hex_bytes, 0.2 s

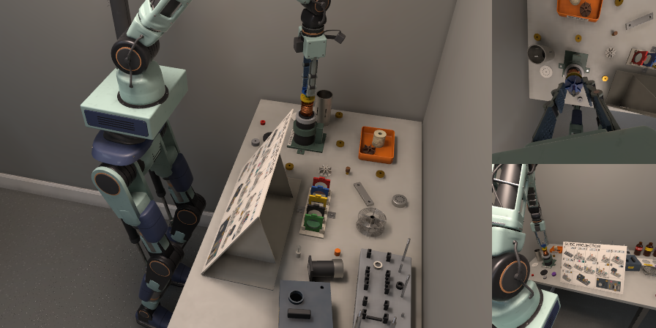R 192 886 1366, 1 100 1, 18 0 -98, 39. Base. Camera 1109, 0 66 75, 100 0 0

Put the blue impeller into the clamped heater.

80080183B800800800FED800800800
